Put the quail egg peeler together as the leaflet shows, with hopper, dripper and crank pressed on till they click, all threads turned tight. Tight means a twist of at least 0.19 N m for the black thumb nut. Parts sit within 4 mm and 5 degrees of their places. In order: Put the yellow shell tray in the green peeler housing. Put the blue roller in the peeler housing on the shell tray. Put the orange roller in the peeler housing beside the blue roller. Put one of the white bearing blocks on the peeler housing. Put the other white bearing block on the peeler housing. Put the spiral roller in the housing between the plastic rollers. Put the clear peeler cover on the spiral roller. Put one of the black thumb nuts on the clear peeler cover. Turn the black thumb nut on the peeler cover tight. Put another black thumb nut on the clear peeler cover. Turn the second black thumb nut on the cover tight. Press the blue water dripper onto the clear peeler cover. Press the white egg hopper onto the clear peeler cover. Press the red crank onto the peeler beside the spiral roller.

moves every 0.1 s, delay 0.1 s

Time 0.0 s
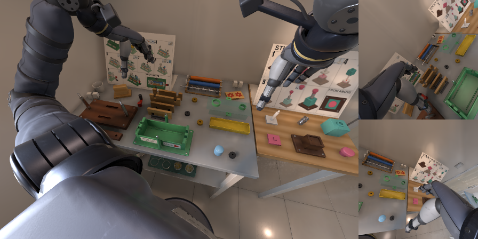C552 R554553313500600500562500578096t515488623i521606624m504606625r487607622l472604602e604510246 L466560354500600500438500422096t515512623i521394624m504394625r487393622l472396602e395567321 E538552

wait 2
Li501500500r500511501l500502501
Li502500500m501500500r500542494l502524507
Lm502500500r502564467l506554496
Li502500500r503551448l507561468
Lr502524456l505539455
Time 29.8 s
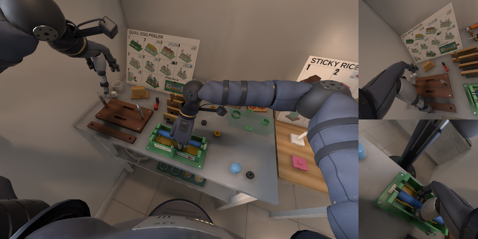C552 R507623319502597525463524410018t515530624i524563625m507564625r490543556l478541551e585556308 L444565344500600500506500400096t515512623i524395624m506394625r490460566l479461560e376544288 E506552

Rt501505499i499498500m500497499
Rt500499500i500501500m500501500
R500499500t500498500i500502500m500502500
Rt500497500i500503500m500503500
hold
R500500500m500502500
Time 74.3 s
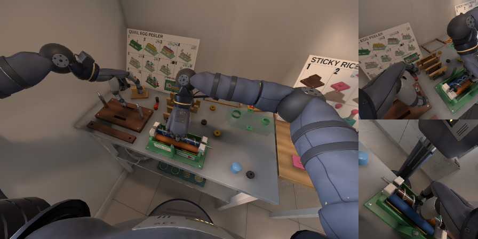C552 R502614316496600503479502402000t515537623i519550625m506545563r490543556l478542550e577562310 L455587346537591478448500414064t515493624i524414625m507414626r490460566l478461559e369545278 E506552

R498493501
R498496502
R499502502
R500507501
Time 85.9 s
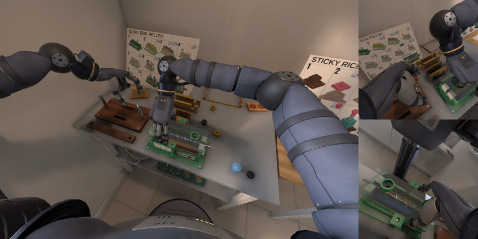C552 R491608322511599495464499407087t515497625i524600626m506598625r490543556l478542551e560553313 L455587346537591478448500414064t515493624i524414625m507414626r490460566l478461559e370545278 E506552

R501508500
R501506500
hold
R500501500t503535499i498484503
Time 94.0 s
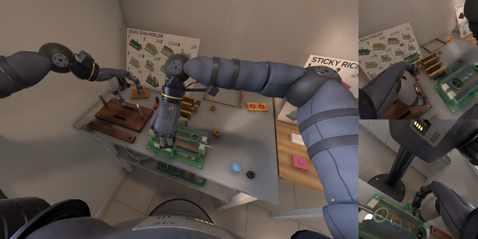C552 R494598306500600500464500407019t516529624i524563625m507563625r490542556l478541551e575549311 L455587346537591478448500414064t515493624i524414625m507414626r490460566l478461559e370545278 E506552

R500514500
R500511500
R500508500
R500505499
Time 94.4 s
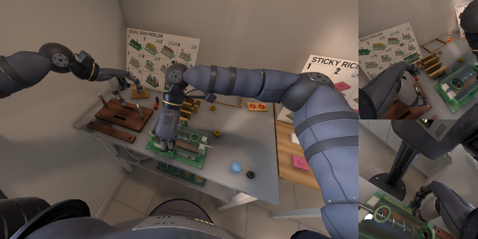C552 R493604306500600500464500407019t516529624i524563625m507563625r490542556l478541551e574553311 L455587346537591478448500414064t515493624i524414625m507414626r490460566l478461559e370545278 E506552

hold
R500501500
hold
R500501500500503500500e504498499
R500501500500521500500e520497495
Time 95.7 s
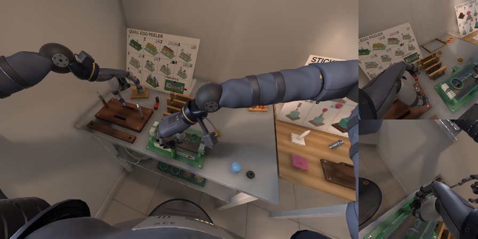C552 R493606306500600500400500497019t516528624i524562625m507562625r490542556l478541551e594537304 L455587346537591478448500414064t515493624i524414625m507414626r490460566l478461559e370545278 E506552

R500501500500529500500
R501501500500532500500
R501501501501535500500
R500501501501539500500
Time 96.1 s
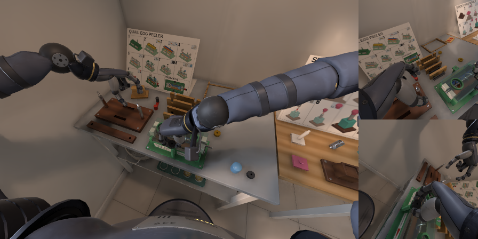C552 R494606306500600500409500541019t515529624i524562625m507563625r490542556l478541551e592530302 L455587346537591478448500414064t515493624i524414625m507414626r490460566l478461559e370545278 E506552

R500501501500544500500e473512514
R500501501500549500500
R501501501501551499500e450506517
R501501501501552499500t503515496m499494498r500501500
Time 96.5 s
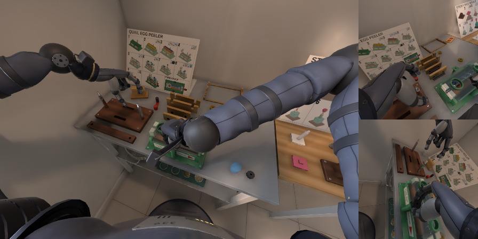C552 R494606306500600500454500589019t515528624i524562625m507563625r490542556l478541551e582536308 L455587346537591478448500414064t515493624i524414625m507414626r490460566l478461559e370545278 E506552

R501501501500552499500e446509511
R501501500500546499500e453503506
R501500500501528499500
hold
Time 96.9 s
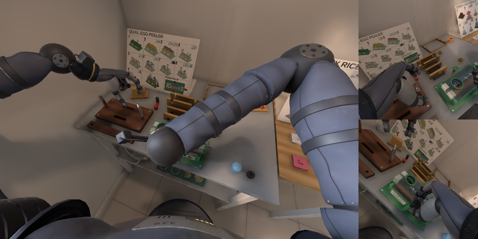C552 R494606306500600500520500598019t516528624i524562625m506562625r490543556l478541551e562538312 L455587346537591478448500414064t515493624i524414625m507414626r490460566l478461559e370545278 E506552

R501501500500502499500
hold
Rt501510498i499495499m500496499
Rt500503500i500499500m500499500
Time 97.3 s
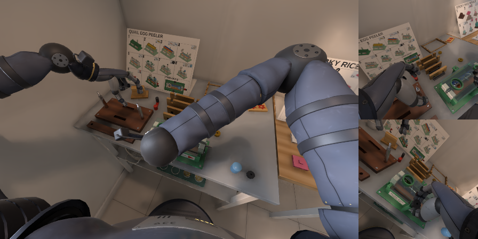C552 R494606306500600501524499597019t516528624i524562625m506562625r490543556l478541551e559538313 L455587346537591478448500414064t515493624i524414625m507414626r490460566l478461559e370545278 E506552

R500501500t500499500i500501500m500501500
Rt500498500i500502500m500502500
R500501499500495500500t500497500i500504500m500504500
R500500500500475500500t500496500i500505500m500506500e521491497
R500500500500456500500t499497500i500506500m500506500r500500503l501498502
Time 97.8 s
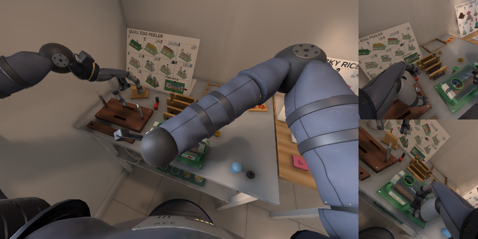C552 R494606306501600501522499598024t516526625i524565625m506565625r490543556l478541551e559538312 L455587346537591478448500414064t515493624i524414625m507414626r490460566l478461559e370545278 E506552

R501499499500448500500r500498506l500498505e553489490
R502499499500446500500r500496505l500499504
R501499500500445500500r500498505l500500503e553492482
R500499500500447500500r500501503
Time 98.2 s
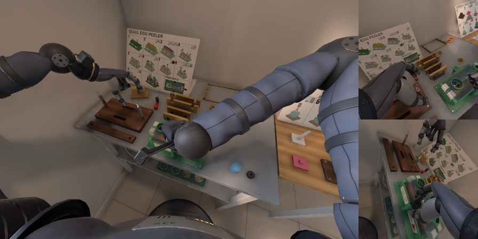C552 R494606306501600501453500588033t515523625i524571625m506571625r490541561l478539555e578534309 L455587346537591478448500414064t515493624i524414625m507414626r490460566l478461559e369545278 E506552

R500499500500456501500r500501503l500500502
R500499500499464501500r500500502e511478489
R500499500499468501500l500500502
R499498501500471501500r500499501
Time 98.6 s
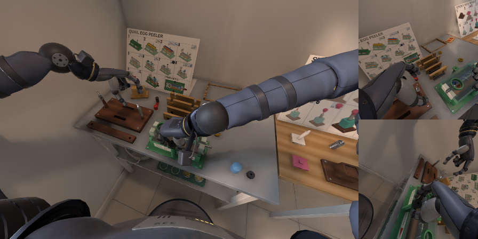C552 R494606305501600500408501540033t515522625i524571625m506571625r490541565l478540557e590527302 L455587346537591478448500414064t515493624i524414625m507414626r490460566l478461559e369545278 E506552

R499499502500474501500l501500502e500498499
R500499502500475500500e509525504
R501500501500475500500e513544507
R501500500500472500500e510553508
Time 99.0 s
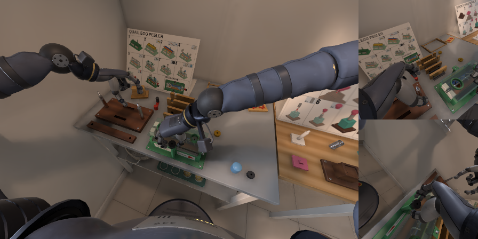C552 R494606306500600501400500506033t515522625i524571625m506571625r490540566l479539559e591527302 L455587346537591478448500414064t515493624i524414625m507414626r490460566l478461559e370546278 E506552

R501500500500463500500e497556510
R500501499500455500500
R499501500500449500500
R499500500500446500500e460516515
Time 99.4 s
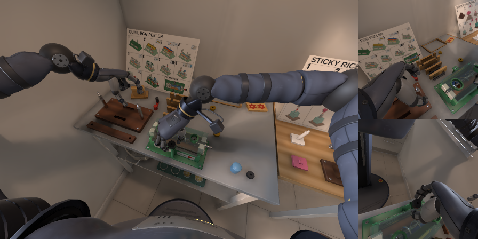C552 R494606306500600500409500458033t515522625i524571625m506571625r490540566l479539559e590548306 L455587346536591478448500414064t515493624i524414625m507414626r490460566l478461559e369545278 E506552

R499500500500446499500
R499500500500446499500e451501512
R499500500500446499500e450493509
R500500500501445499500e451489506
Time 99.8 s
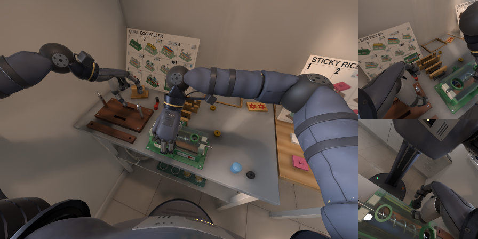C552 R494606306499600499475499403033t515522625i524571625m506571625r490540566l479539559e572553312 L455587346536591478448500414064t515493624i524414625m507414626r490460566l478461559e370545278 E506552

R500500500501445499500
R500501500502446499500e459493501
R500500500502446499500
R500500501502446499500e471488497
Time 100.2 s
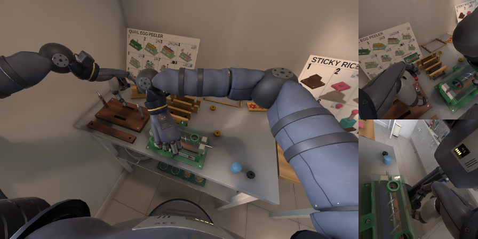C552 R494606305499600498544499410033t515522625i524571625m506571625r490540566l479539559e554551313 L455587346537591478448500414064t515493624i524414625m507414626r490460566l478461559e370545278 E506552

R500500501501446499500e477484497 Le500503500
R500499501501449499500t500505500i500495500m500496500e484482497
R500499500501468499500t500506500m500495500
R501502499501488499500i500494500m500495500
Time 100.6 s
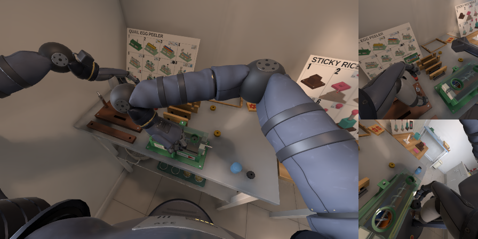C552 R494606306500600499597500477032t515523625i524570626m506570625r490540566l479539559e544545312 L455587346537591478448500414064t515493624i524414625m507414626r490460566l478461559e370546278 E506552

Rt500505500i500494500m500495500
Rt499500500i500494500m500495500
Ri500494500m500495500
R500500500500504500500t501505499i499498499m500499499
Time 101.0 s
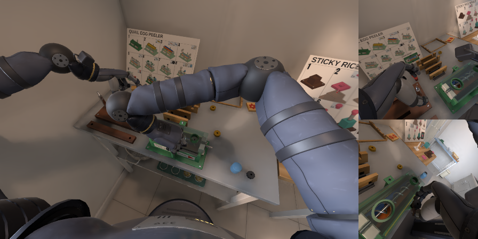C552 R494606306501600500599499488021t515527625i524563626m506564626r490540566l479539559e543544312 L455587346537591478448500414064t515493624i524414625m507414626r490460566l478461559e370546278 E506552

R500500500500523501500t501512497i499496498m500497498r500501498l500500498e504503501
R499500500500542501500t502518495i498494497m500495497r500500497
R500500500500552500500l501500497e516510503
R501500500500554500500t503515496i498492498m500493497r500500497 Le501500501
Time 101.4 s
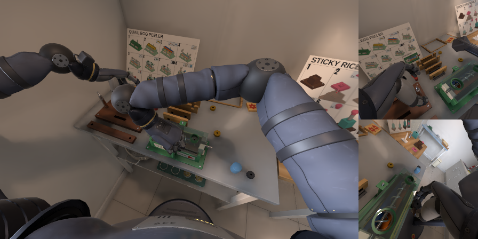C552 R494606306500600500590500457019t514529624i524563625m506564625r490540564l479540558e545546313 L455587346537591478448500414064t515493624i524414625m507414626r490460566l478461559e370546278 E506552

R501500500500554501500r500500497l501501498e531506502
R501499500500554501500t503514496r500500497l500500498
R501499500500554501500e542502499
R501500500500554501500i499491497r500500497l500500498
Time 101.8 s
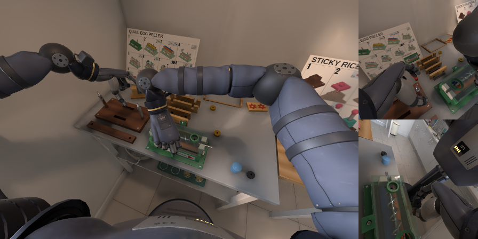C552 R494606306500600500531500405019t515529624i524563626m506564625r490540561l479540555e558549313 L455587346537591478448500414064t515493624i524414625m507414626r490460566l478461559e370545278 E506552

R501500500500553501500e548498493
R500499500500553501500
R500499500500554500500r500501498l500501498e547488487
R501499500501553501500
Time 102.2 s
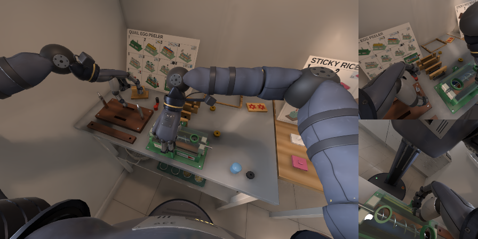C552 R494607306500600500454500411019t515529624i525563625m506564625r491540558l479540553e577549311 L455587346537591478448500414064t515493624i524414625m507414626r490460566l478461559e370546278 E506552

R501499500501549501500e533476485
R500499500501546501500r499501499l500501499e521462486
R500499500501539501500e507455488
R500499500501530501500
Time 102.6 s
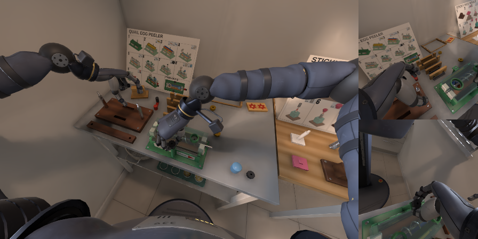C552 R494606306501600500406501467019t515529624i525563626m506563625r490541557l478541551e591538305 L455587346537591478448500414064t515493624i524414625m507414626r490460566l478461559e369545278 E506552

R500499500500524500500r500502499
R500499500500522500500
R500499499500522500500e490474494
R500500499500525500500e503503500
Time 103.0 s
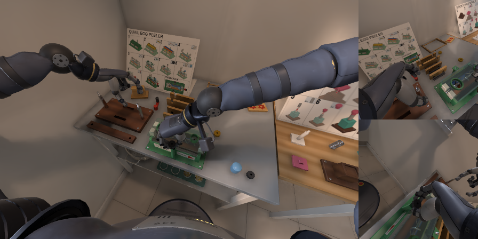C552 R494606306500600501400500502019t515529624i525563625m506563625r490542556l478542551e588521301 L455587346537591478448500414064t515493624i524414625m507414626r490460566l478461559e370545278 E506552

R500500499500529500500e513532507
R501499500500531500500e512544510
R501499500500534500500
R500499500500543500500
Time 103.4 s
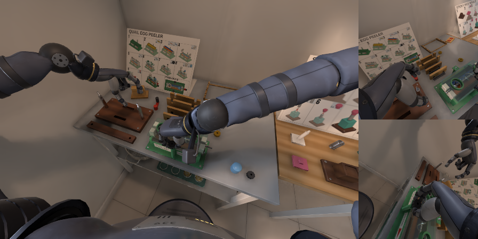C552 R494606305500600500410500544019t514529624i525562625m506564625r490543556l478542551e591530303 L455587346537591478448500414064t515493624i524414625m507414626r490460566l478461559e369545278 E506552

R499499500501551500500
R500499500501554500500
R500499500500555500500t504514496e443505515
R500499501500555500500e441499510
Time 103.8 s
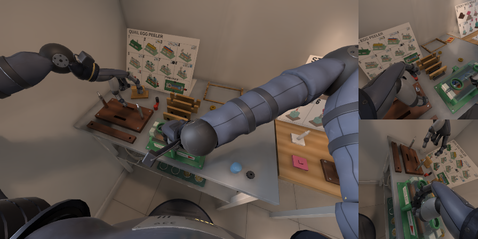C552 R494606306500600500460500592019t515529624i525563625m506563625r490543556l478542551e578538310 L455587346536591478448500414064t515493624i524414625m507414626r490460566l478461559e370545278 E506552

R500499500501548499500
R500499500501528498500
R500499500
hold
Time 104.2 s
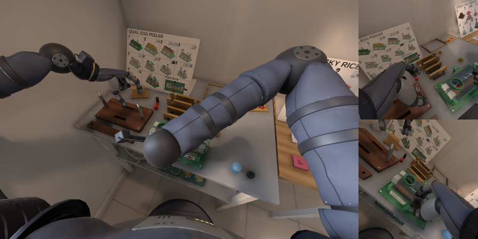C552 R494606306500600501523499597019t515529624i525562625m506563625r490543556l478542551e559539313 L455587346537591478448500414064t515493624i524414625m507414626r490460566l478461559e370545278 E506552

hold
R500499500499500500500t502510498i498495499m500496499
Rt500502500i500499500m500499500
Rt500499500i500501500m500501500
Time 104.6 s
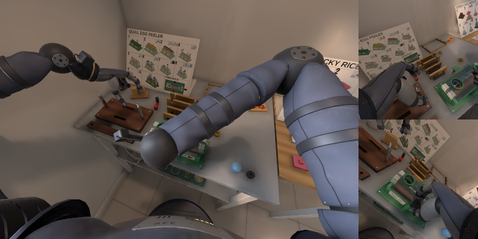C552 R494606306501600501524499597019t516529624i524562625m506563625r490543556l478542551e559539313 L455587346537591478448500414064t515493624i524414625m507414626r490460566l478461559e370545278 E506552

R500499500500496500500t500498500i500502500m500502500
R500500500500478500500t500497500i500503500m500504500e518489497
R500500500500458500500t500495500i500507500m500506500r500499501l500500501
R502500499500448500500m500505500r500498504l500498504
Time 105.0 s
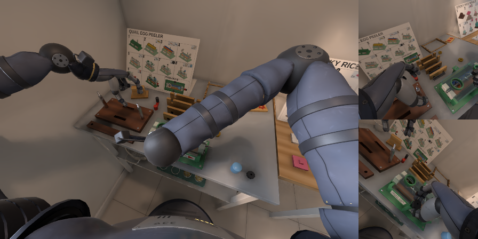C552 R494606306500600500510500599024t515526625i524565626m506566625r490543556l478542551e562537312 L455587346537590478448500414064t515493624i524414625m507414626r490460566l478461559e370545278 E506552

R503500499500446500500t500498500r500497505l500499503e557494486
R502500499500446500500i499501500r500499506l501498505
R500500499500447500500l500500503e544490482
R500500500500455500500r500500502l500500503
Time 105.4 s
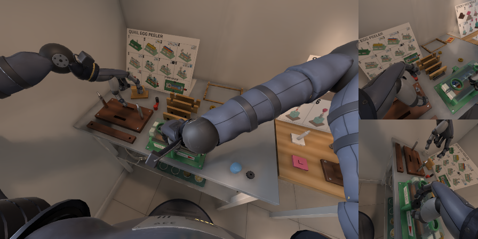C552 R494606306501600501437500578033t515522625i524571626m506571625r490540561l478540555e584534307 L455587346537591478448500414064t515493624i524414625m507414626r490460566l478461559e369545278 E506552

R500499500499463501500r500500502l500500502e512479488
R500500500499468501500r500500502e500472491
R500500500500470501500r500500502
R500499501500473500500r500500502l501500501e500501500
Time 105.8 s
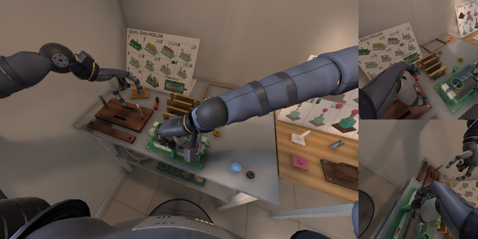C552 R494606306501600501405500530033t515522625i524570626m506571625r490541564l478540558e590525302 L455587346537591478448500414064t515493624i524414625m507414626r490460566l478461559e370545278 E506552

R500499502500475500500e511530505
R501500501499474500500e513546507
R501501500499470500500l500499501e508555508
R500501500500461500500e496556510
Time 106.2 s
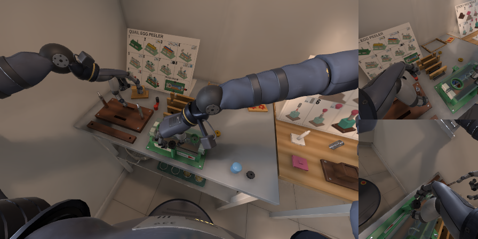C552 R494606306501600501400501491033t515522625i524570626m506571625r490540566l479540559e593533303 L455587346537591478448500414064t515493624i524414625m507414626r490460566l478461559e370545278 E506552

R500500499500454500500
R499500499500449500500
R499500500500446500500e459513515
R499500500500445499500
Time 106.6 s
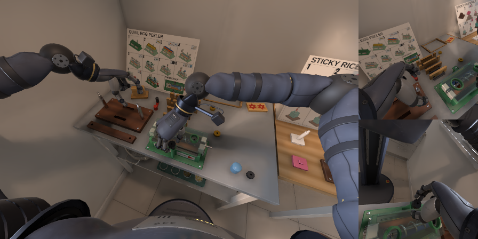C552 R494606306500600500426500433033t515522625i524570626m506571625r490540566l479539560e586552308 L455587346537591478448500414064t515493624i524414625m507414626r490460566l478461559e370545278 E506552

R499500500500446499500
R499501500501446499500e449492509
R500501500501446499500
R500500500501446499500e456489503
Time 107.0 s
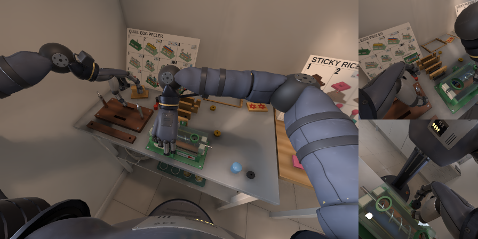C552 R494606305499600499497499400033t515522625i524570626m506571625r490540566l479539560e566553313 L455587346536591478448500414064t515493624i524414625m507414626r490460566l478461559e370545278 E506552

R500500501501446499500
R501500501502445499500e466490499
R500501501502446499500 Le500501500
R500500501502446499500e478483497
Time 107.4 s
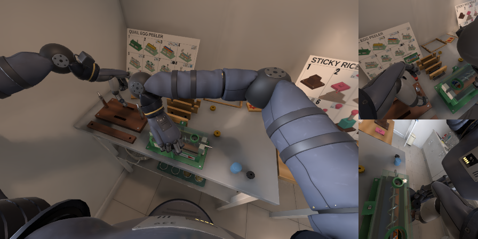C552 R494607305499600498570499429033t515522625i524570626m506571625r490540566l479539560e550551313 L455588346537590478448500414064t515493624i524414625m507414626r490460566l478461559e370546278 E506552

R500500500502451499500t500506500i500494500m500495500e485480497
R500499500501470499500
R501501500500489500500t500506500i500494500m500495500
Rt500506500i500494500m500495500
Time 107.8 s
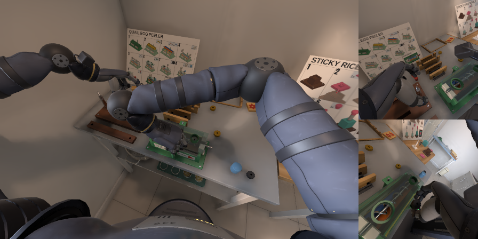C552 R494606306501600499599499486025t515526625i524566626m506567625r490540566l479539560e544544312 L455587346537591478448500414064t515493624i524414625m507414626r490460566l478461559e370545278 E506552

R500500501501501500500t500501500i500493500m500495500
R500500500t500502499i500498499m500499500
R500500500500505500500t501508497i499496498m500498498r500500499l500500499
R500500500500524500500t502514496i499494497m500496497r500500497l501500497e505504501
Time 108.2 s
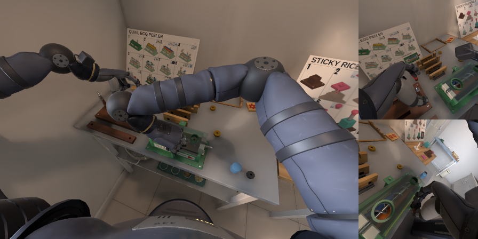C552 R494606306501600500599499487022t514527625i524563626m506564626r490540566l479539560e543544312 L455587346537591478448500414064t515493624i524414625m507414626r490460566l478461559e370545278 E506552

R500500500500544500500t502517495i499492497m500493497
R501500500500552500500r500500497l501501497e517506502
R501500500500553501500t503515496i498492498r500500497l501500497 Le500501500
R501499500500554501500
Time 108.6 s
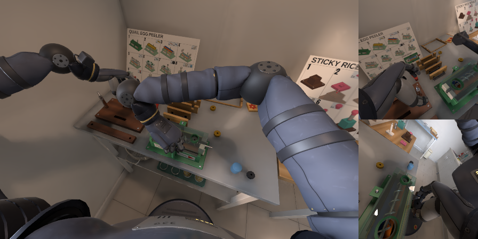C552 R494606306501600500579499438019t514529624i525562625m507563625r490540563l479539557e547546313 L455586346537591478448500414064t515493624i524414625m507414626r490460566l478461559e370545278 E506552

R501499500500554501500t504515496r500500497l500500498
R501500500500554500500
R500500500500554500500r500501497l500500498e545502496
R501499500500554501500
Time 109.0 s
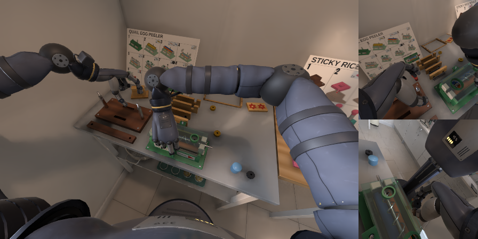C552 R494606306500600500510500401019t514529624i524563626m507564625r491540560l479539554e562549313 L455587346537591478448500414064t515493624i524414625m507414626r490460566l478461559e370545278 E506552

R501499500501554501500t504515496i498491497l500501498e551494489
R501500500501554501500r499501498
R501499500500553501500e542482485
R501499500500549501500
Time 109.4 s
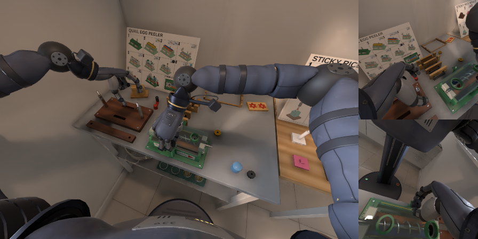C552 R494605306501600500435501424019t514529624i524563626m507564625r490541557l479540552e582546309 L455586346537591478448500414064t515493624i524414625m507414626r490460566l478461559e370545278 E506552

R500500500501545501500t503514496r500502499l500501499e521461486
R500499500501537501500
R500499500501529501500e498457490
R500499500501524500500
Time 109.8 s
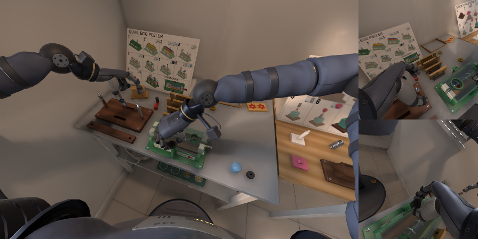C552 R494606306500600500402500480019t515529624i524563626m507564625r490543556l478541551e591533304 L455587346537591478448500414064t515493624i524414625m507414626r490460566l478461559e369545278 E506552

R500499499501522500500e486459491
R500499499500522500500e492480495
R500500499499525500500e505507501
R500500499500529500500e513534508
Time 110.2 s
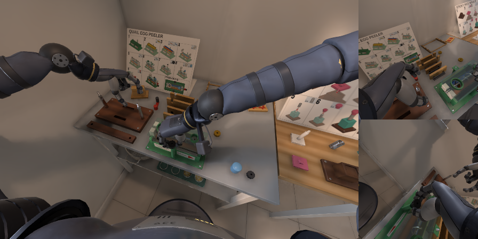C552 R494606306500600501401500510019t515529624i524563626m507563625r490543556l478541551e587519301 L455587346537591478448500414064t515493624i524414625m507414626r490460566l478461559e370545278 E506552

R501499500501531500500e511544510
R501499500500535501500
R500499500500543500500
R499499500500549500500
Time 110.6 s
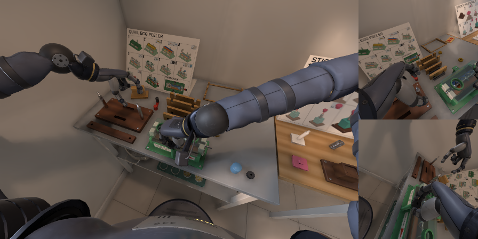C552 R494606306500600500418500557019t515529624i524563626m507563625r490543556l478541551e590533304 L455587346537591478448500414064t515493624i524414625m507414626r490460566l478461559e369545278 E506552

R499499500501552500500e451508518
R500499500500554500500e441503514
R500499500500555499500e439499510
R500499500500548499500
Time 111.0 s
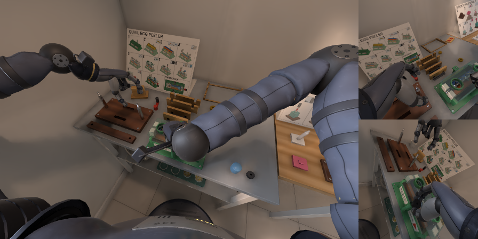C552 R494606306500600500469500595019t515529624i524563626m507563625r490543556l478541551e572538311 L455587346536591478448500414064t515493624i524414625m507414626r490460566l478461559e369545278 E506552

R500499500501528499500
hold
hold
R500499500
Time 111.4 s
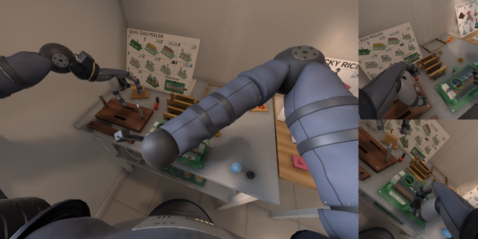C552 R494606306500600501523499597019t514529624i524563625m507563625r490543556l478541551e559539313 L455587346537591478448500414064t515493624i524414625m507414626r490460566l478461559e370545278 E506552

Rt502510498i499495499m500496499
Rt500502500i500499500m500499500
Rt500499500i500501500m500501500
Rt500498500i500502500m500502500
R500500500499493500500t500497500i500504500m500504500
